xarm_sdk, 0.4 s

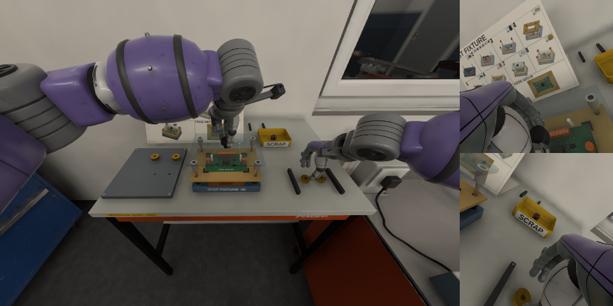R 535 -252 53, 0 0 -100, 100 1 0, 37, tips 15 20 124, 24 73 125, 6 73 125, -10 40 66. L 563 9 151, -1 0 -100, -94 -34 1, 22, tips 15 -28 124, 23 -64 125, 5 -66 125, -10 -43 56. Base. Head 0 40. Camera 200 0 407, 76 0 -65, 0 -100 0
right.set_servo_cartesian([535.5, -252.0, 52.6, -179.9, 0.3, 90.4])
right.set_gripper_position(331)
right.move_thumb(14.7, 20.4, 124.3)
right.move_index(24.1, 72.6, 125.1)
right.move_middle(6.5, 73.0, 125.5)
right.move_ring(-9.9, 40.5, 65.8)
left.set_servo_cartesian([563.0, 8.8, 150.5, 179.4, 0.2, -70.0])
left.set_gripper_position(195)
left.move_thumb(15.3, -28.2, 124.0)
left.move_index(23.3, -64.4, 125.4)
left.move_middle(5.5, -66.0, 124.7)
left.move_ring(-10.0, -42.8, 55.7)
base.move(0.0, 0.0, 0.0)
head.move(0.0, 40.3)

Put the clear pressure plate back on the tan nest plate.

right.set_servo_cartesian([535.4, -252.0, 52.6, -179.9, 0.3, 90.4])
right.set_gripper_position(334)
right.move_thumb(14.8, 20.2, 124.7)
right.move_index(24.1, 72.8, 125.1)
right.move_middle(6.4, 73.1, 125.5)
right.move_ring(-9.9, 40.6, 65.0)
left.set_servo_cartesian([562.7, 8.9, 128.3, 179.4, 0.3, -70.0])
left.set_gripper_position(65)
left.move_thumb(18.4, -58.2, 112.0)
left.move_index(20.9, -46.9, 119.3)
left.move_middle(5.4, -52.2, 118.9)
left.move_ring(-10.0, -42.8, 55.6)
base.move(-0.1, -0.2, 0.0)
